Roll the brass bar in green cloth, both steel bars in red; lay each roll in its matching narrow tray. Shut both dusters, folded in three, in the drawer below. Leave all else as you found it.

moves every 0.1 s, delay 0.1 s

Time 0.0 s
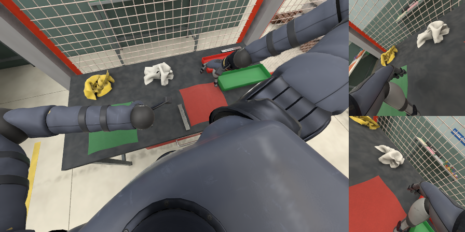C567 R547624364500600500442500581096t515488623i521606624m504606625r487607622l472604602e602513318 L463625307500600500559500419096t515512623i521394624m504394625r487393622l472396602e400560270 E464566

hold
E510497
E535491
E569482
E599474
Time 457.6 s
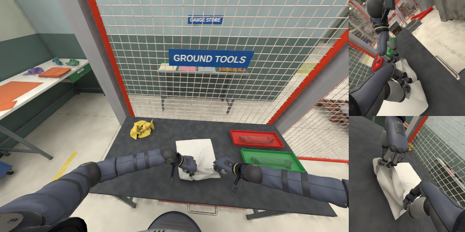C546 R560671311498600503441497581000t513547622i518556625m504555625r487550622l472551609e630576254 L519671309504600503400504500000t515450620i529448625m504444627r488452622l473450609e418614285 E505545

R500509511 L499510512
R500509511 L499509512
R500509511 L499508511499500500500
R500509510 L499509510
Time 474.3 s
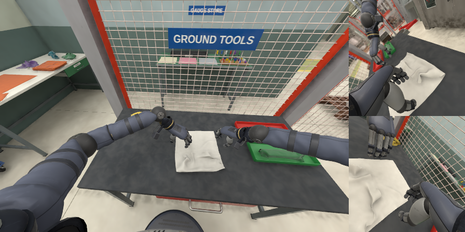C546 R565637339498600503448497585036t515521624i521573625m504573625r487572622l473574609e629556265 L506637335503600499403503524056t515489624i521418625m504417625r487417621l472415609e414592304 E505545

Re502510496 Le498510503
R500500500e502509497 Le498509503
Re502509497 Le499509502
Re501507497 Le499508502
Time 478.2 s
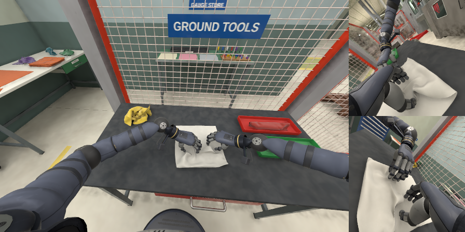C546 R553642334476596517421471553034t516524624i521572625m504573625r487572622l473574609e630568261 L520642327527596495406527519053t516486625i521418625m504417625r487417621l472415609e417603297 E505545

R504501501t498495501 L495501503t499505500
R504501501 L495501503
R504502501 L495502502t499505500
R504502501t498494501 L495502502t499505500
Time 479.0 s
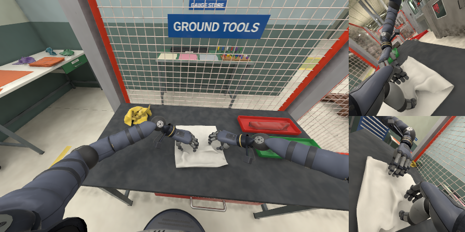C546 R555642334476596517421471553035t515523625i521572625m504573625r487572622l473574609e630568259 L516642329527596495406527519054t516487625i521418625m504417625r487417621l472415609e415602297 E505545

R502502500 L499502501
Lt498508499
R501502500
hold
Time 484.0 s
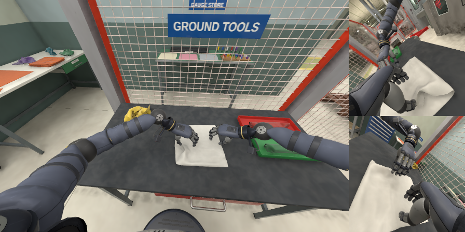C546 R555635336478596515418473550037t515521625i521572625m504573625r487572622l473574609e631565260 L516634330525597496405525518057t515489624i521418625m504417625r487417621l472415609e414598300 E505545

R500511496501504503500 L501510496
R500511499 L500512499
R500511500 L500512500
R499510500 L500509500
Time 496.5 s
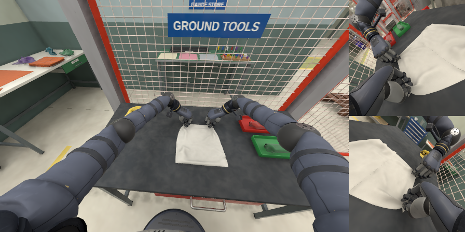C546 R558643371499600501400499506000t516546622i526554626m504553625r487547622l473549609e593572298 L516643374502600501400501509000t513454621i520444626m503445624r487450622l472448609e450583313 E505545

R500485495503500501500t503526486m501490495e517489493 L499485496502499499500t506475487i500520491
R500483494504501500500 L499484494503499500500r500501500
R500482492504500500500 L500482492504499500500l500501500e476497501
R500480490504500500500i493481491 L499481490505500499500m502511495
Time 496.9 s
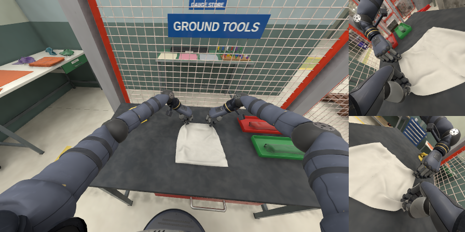C546 R558637369499600505400498507000t517546622i526554626m504553625r487547622l473549609e599569296 L516637372502600505400502508000t513454621i520443626m503444625r487450622l472448609e444584314 E505545

R500479488505500500500 L499479488506500499500
R499479484506500500500 L499479485506500499500i500521491
R498479480507500500500 L499479481506500499500
R499480478507500500500e525484478 L498480478507500500500m500511495
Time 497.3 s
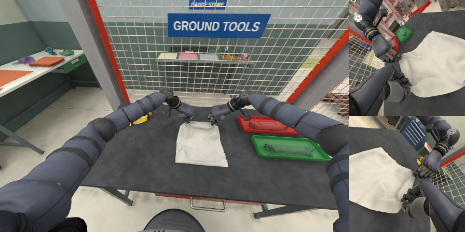C546 R557626362499599515400498506000t516546622i525555626m504553625r487547622l473549609e613562287 L516626365503599515400502508000t513454621i519443626m504444625r487451622l472449609e429582313 E505545

R499483477507501499500 L498483476507500500500
R498486475508501500500 L498486475507500499500
R498488472508500500500 L498489472508500499500t507474486
R498491470508500500500 L498491470508500499500
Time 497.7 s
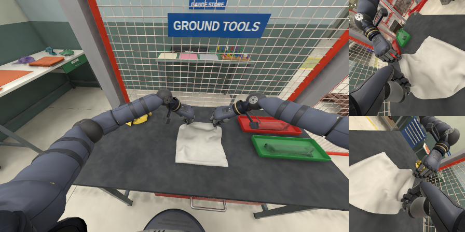C546 R557620353500597526400498507000t516546622i525555626m504553625r487547622l473549609e621557278 L515620356504597526400502508000t512454621i519444626m503444625r487451622l472449609e422582312 E505545

R498495469508500500500 L498495469508500499500e481501492
R498499469507500499500 L498499469507500499500e484502492
R498503470507500499500 L498503470507500500500
R498508470508500500500 L497508470508500500500
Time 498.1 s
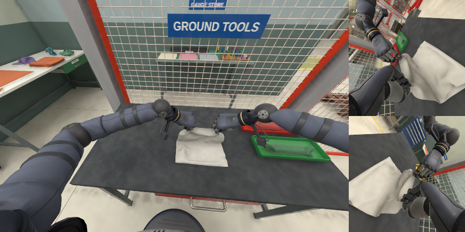C546 R556618339501592539400498507000t516546622i525555626m504553625r487547622l473549609e630555263 L514618341505592539400502508000t512454622i518444626m503444625r487451622l472449609e412584307 E505545

R499511471508500500500 L497510471508500499500
R499512472507500499500 L498511473507500499500
R498513474506500499500 L498514475506499500500
R498515477506500500500 L498516477506499500500
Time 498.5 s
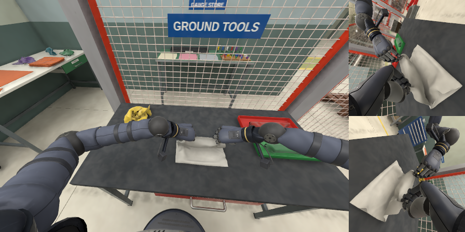C546 R555623328502587548400498507000t516546622i525555626m504553625r487547622l473549609e633556255 L513622331506587548400502508000t512454622i518444626m503444625r487451622l472449609e409589303 E505545

R499517479506500500500 L499517478507500500500
R499517481506500499500 L499517480506500500500
R499516483506500499500 L499516484506500500500
R499516486505500500500 L499516486505500499500
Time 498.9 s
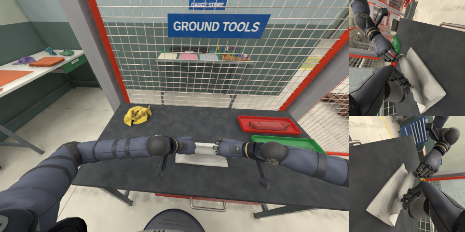C546 R555630319502583556400498507000t516546622i525555626m504553625r487547622l473549609e635559247 L513630322506583556400502508000t512454622i518444626m503444625r487451622l472449609e407596297 E505545

R499515489505500500500 L499515489504500499500
R499514491504500500500 L499515491504500500500
R500514494503500500500 L499514493504500500500
R500513496503500499500 L499512496503500500500
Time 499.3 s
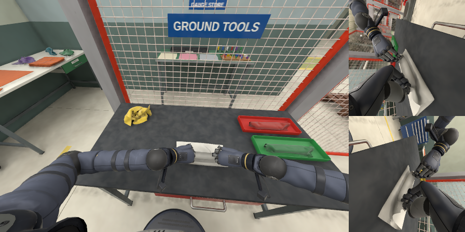C546 R555637314502578562400498507000t516547622i525555626m504553625r487547622l473549609e636564243 L512637317507578562400502508000t512454622i518444626m503444625r487451622l472449609e406604290 E505545

R499511497 L500511497502500500500
R500509498501500500500 L500510498
R500507499501500500500 L500507499501500500500
R500505499501500500500 L499504500
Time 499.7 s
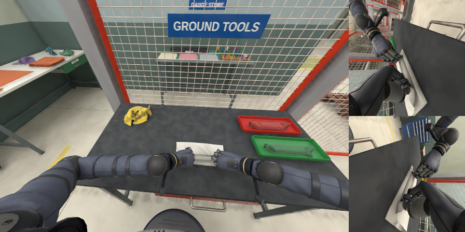C546 R554641313502577564400498506000t516547622i525555626m504553625r487547622l473549609e635567242 L512641316507576564400502508000t512454622i518444626m503444625r487451622l472449609e406606288 E505545

R501503500 L500502500
hold
hold
hold
R500497501 L500496501
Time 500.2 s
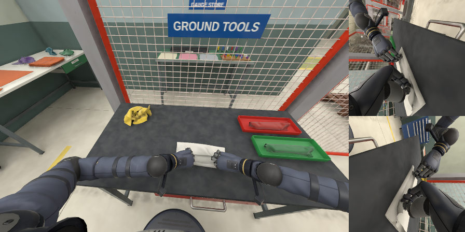C546 R554642313502577564400498506000t516547622i525555626m504554625r487547622l473549609e635568242 L512642316507576564400502508000t512454622i518444626m503444625r487451622l472449609e406606287 E505545

R500493502499501500500 L500493503
R501491503499502500500 L500491505499500500500
R501491505499503500500 L500491507498500500500
R501491508499502500500 L501491509
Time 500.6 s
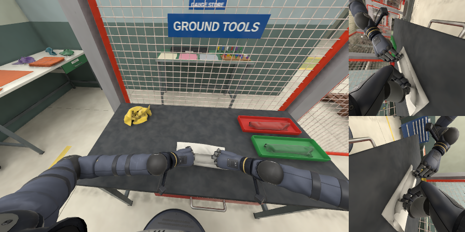C546 R555639314503577564400498508000t516547622i525555626m504554625r487547622l473549609e635567242 L513639317507577564400502508000t512454622i518444626m503444625r487451622l472449609e406605289 E505545

R500492510499501500500 L501493511499500500500
R500494512 L500493512499500500500
R501495512499500500500 L500494512
R501498507 L500498508
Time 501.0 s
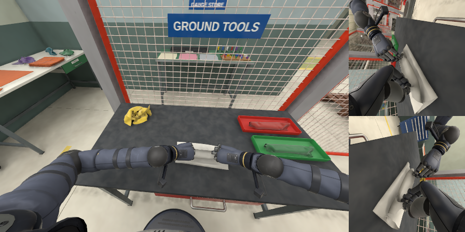C546 R555636319505578562401498510000t516547622i525555626m504554625r487547622l473549609e635565246 L513635323507578562400502508000t512454622i518444626m503444625r487451622l472449609e406601293 E505545

R500502502 L500503502
R500506498501500500500 L500507497
R500509496 L500510495501500500500
R500510495501500500500 L500510495e499504496
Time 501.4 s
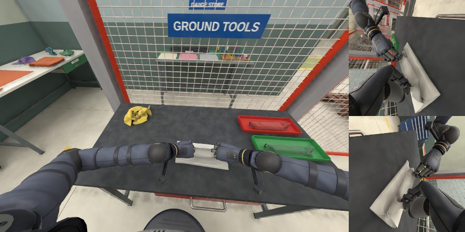C546 R555636320505578562400498510000t516547622i525555626m504554625r487547622l473549609e635566246 L513636324507578562400502508000t512454622i518444626m503444625r487451622l472449609e407601292 E505545

R500509496 L499508496501500500500e499503497
R500508496501500500500 L499508497e499504496
R500507496 L499508496501500500500e500505495
R500505496501500500500 L500505496
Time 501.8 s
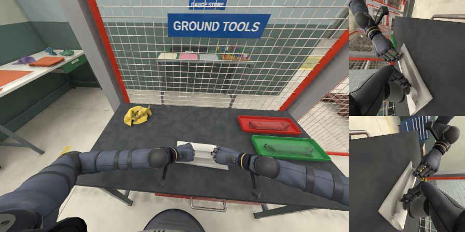C546 R555641318504577563400498510000t516547622i525555626m504554625r487547622l473549609e635569244 L513641322507577563400502508000t512454622i518444626m503444625r487451622l472449609e406604290 E505545

R500503497 L500503497501500500500
hold
L499501500
R500502500
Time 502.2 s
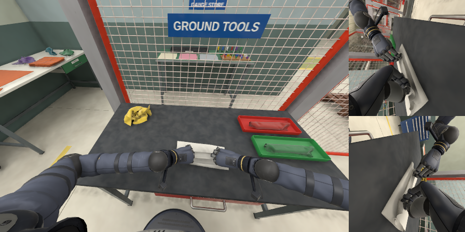C546 R555642317504577564400498510000t516547622i525555626m504554625r487547622l473549609e635569244 L513642321507576564400502509000t512454622i518444626m503444625r487451622l472449609e406605289 E505545

hold
R501502499t503524486 Lt507475486
R502503498t502513493i495488495m500497498r500507501l498506501 L498501499t505486493i502512495m501504497r499494501l499494501
R504504497t500491501i496505499m500510500r499519501l498517501 L496502498t503508501i502495499m501491500r500487501l499486501
R505503496t499474503i498516500m500517500r499523501l499524500 L496502497t502525503i502483500m501485500r499475501l500478500
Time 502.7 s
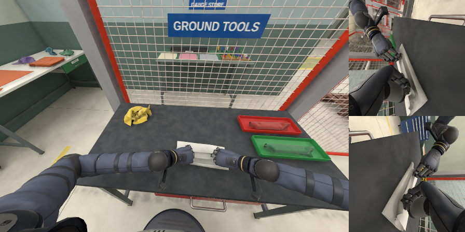C546 R555642317504577564400497509000t516547622i524555626m504554625r487548622l472550610e635569243 L512642321507576564400502509000t512454622i519444626m503444625r487450622l472448609e406605289 E505545

R504502496t501471503i498516499r500520499 L497501496t502528503i500483500m501486500r500480500
R503501496i499519499m500513500r501510498l501510499 L497500496t501523502i500482500m500488500r501489499
R503501496t500491500i499515499r501506499l501506499 L497500496t500509500i500488499m500494500r501495499l501494499
R502500496t500499500i499511499 L497500497i500492499
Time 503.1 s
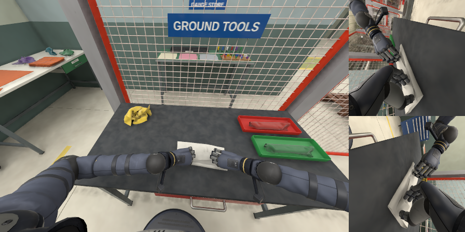C546 R557643315504577564400498510039t515519624i521573625m504572625r487572622l472574610e635568241 L511643319507576564400502508040t515481624i521425625m504427625r487427622l472426610e404605287 E505545

R502499495m500501500 L496500497t500499500i501500500
R502500495i500499500 L496500496i500504501
R502500495i501495501 L497500495t500495500i500501501m500501500r500503500l500502500
R503500495i501494501 L498500495t501490499i500502500m500502500
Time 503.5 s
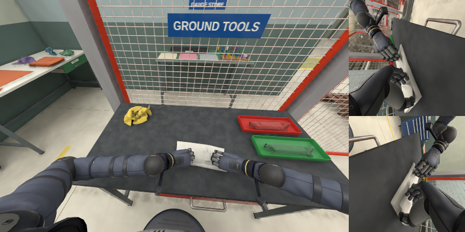C546 R558643313504577564400498510043t515519624i520580624m504575625r487575622l472577609e636567239 L509643317507576564400502508042t515481624i521423625m504425625r488425622l472423609e402605286 E505545

R502500495t500502500i501500501r500498500l500497500 L498500496t501486498i500504499m500504499l500503500
R502500494t500508499i500499500m500498500r500497500 L497500496t501491498i500504499r500502500
R502500494t501513498i500497500m500496500r500497500l500497500 L497500495t500497500r500503500l500503500
R501500494m500496499r500498500l500498500 L498500495t499502500m500502500r500503500l500503500
